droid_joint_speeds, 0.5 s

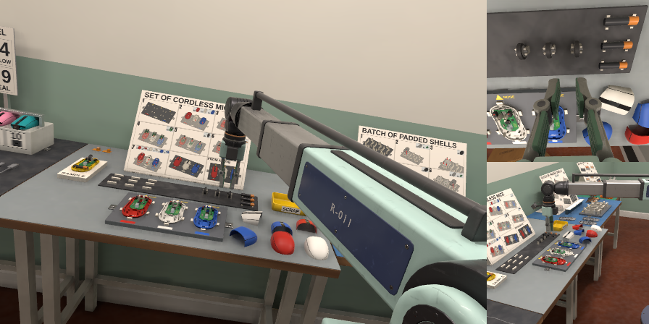R joints 71 90 161 160 0 -90 19, 305 -737 874, 0 1 -100, -100 -1 0, 20. Torso joints 613. Camera 290 207 1275, -2 -94 -33, -99 -3 16

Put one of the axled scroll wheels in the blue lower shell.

[0.03, -0.01, 0.016, 0.016, 0.00, 0.01, -0.03, 0.79, 0.000]
